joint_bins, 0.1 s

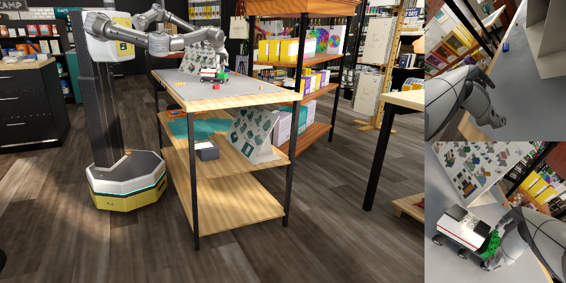R joints 71 25 -57 78 83 -63 -18, 708 64 931, -1 1 -100, 21 98 1, 51, tips 11 5 134, 17 96 135, 7 48 74, -11 45 65. L joints 61 110 -93 85 149 -36 -58, 446 732 921, 0 -1 -100, -97 26 0, 49, tips 11 -6 134, 16 -96 136, 7 -47 80, -11 -43 71. Torso joints 700. Base. Camera 1002 -1631 1167, -19 90 -38, 98 20 -2

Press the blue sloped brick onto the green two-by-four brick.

128 128 128 128 128 128 128 122 128 128 128 128 127 128 128 128 129 128 128 129 128 128 128 128 128 128 128 121 128 128 128 128 128 128 128 128 128 128 128 128 128 128 128 128
